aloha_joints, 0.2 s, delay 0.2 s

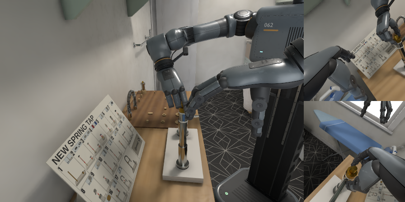R joints 67 47 -56 86 100 -63 -12, 624 -44 287, -21 10 -97, 48 88 -1, 26, tips 17 17 123, 26 76 125, 6 44 75, -13 40 67. L joints 58 50 -28 78 91 -67 -29, 717 188 387, 15 -21 -97, -55 79 -26, 96, tips 17 13 122, 29 -106 123, 6 -107 125, -18 -107 121. Torso joints 778. Base. Camera 983 374 570, -46 -78 -42, -85 53 -6
[1.006, 0.869, -0.485, 1.353, 1.589, -1.173, -0.510, 1.00, 0.017, 0.013, 0.122, 0.029, -0.106, 0.123, 0.006, -0.107, 0.125, -0.018, -0.107, 0.121, 1.168, 0.822, -0.986, 1.498, 1.738, -1.098, -0.208, 0.27, 0.017, 0.017, 0.123, 0.026, 0.076, 0.125, 0.006, 0.044, 0.075, -0.013, 0.040, 0.067, 0.778, 0.000, 0.000, 0.000]

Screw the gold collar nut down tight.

[1.005, 0.870, -0.485, 1.358, 1.588, -1.173, -0.506, 1.00, 0.017, 0.013, 0.122, 0.029, -0.106, 0.123, 0.006, -0.107, 0.125, -0.018, -0.107, 0.121, 1.279, 0.581, -0.923, 1.069, 1.911, -1.475, -0.835, 0.23, 0.017, 0.022, 0.123, 0.026, 0.070, 0.125, 0.006, 0.044, 0.075, -0.013, 0.040, 0.067, 0.778, 0.000, 0.000, 0.000]
